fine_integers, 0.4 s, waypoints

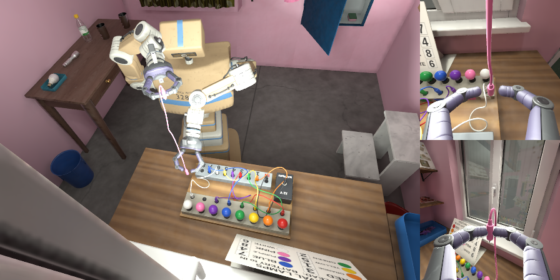R 563 -11 566, 96 26 -7, 26 -97 -1, 5, tips 0 -11 129, 0 11 129. L 593 -14 173, 81 -21 -55, -26 -97 0, 27, tips 0 22 130, 0 -22 130. Base. Camera 1097 163 1048, -60 -7 -80, 1 99 -10
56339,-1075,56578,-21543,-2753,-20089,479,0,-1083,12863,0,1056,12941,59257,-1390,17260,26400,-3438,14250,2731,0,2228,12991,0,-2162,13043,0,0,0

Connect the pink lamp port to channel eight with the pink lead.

56346,-1026,56566,-21546,-2754,-20087,9,0,582,11658,0,-1477,11194,59569,-1734,16891,26362,-3401,14203,1653,0,1706,12993,0,-1478,13048,17,-10,0
